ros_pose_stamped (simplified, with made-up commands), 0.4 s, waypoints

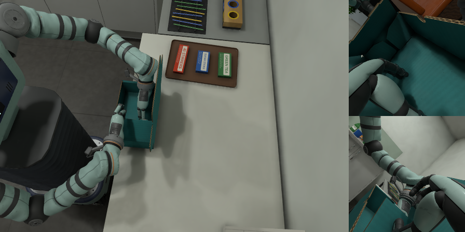R 428 55 128, 6 65 -76, 7 75 65, 31, tips 13 10 91, 13 69 91, 5 37 62. L 480 139 13, 1 -2 -100, -3 100 -2, 81, tips 13 7 104, 18 -82 106, 3 -90 105. Base. Camera 623 -301 941, -1 42 -91, 99 10 3
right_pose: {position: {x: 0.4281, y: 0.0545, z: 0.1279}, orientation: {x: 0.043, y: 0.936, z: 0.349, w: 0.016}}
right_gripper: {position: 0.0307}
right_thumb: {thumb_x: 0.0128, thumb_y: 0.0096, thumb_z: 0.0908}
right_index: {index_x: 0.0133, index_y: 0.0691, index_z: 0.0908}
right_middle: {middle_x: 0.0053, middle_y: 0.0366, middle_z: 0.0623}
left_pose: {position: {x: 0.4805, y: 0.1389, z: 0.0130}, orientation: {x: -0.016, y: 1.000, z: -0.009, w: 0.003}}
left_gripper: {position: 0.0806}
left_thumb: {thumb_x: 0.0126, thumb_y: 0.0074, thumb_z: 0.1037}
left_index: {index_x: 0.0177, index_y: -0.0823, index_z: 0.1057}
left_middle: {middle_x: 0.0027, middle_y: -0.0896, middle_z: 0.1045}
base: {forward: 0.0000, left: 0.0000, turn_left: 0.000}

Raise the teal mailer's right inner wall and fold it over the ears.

right_pose: {position: {x: 0.4345, y: 0.0089, z: 0.1602}, orientation: {x: 0.033, y: 0.948, z: 0.317, w: 0.012}}
right_gripper: {position: 0.0313}
right_thumb: {thumb_x: 0.0123, thumb_y: 0.0095, thumb_z: 0.0906}
right_index: {index_x: 0.0132, index_y: 0.0689, index_z: 0.0912}
right_middle: {middle_x: 0.0053, middle_y: 0.0364, middle_z: 0.0615}
left_pose: {position: {x: 0.4796, y: 0.1390, z: 0.0049}, orientation: {x: -0.012, y: 1.000, z: 0.000, w: -0.001}}
left_gripper: {position: 0.0453}
left_thumb: {thumb_x: 0.0127, thumb_y: -0.0119, thumb_z: 0.1046}
left_index: {index_x: 0.0177, index_y: -0.0652, index_z: 0.1055}
left_middle: {middle_x: 0.0039, middle_y: -0.0723, middle_z: 0.1053}
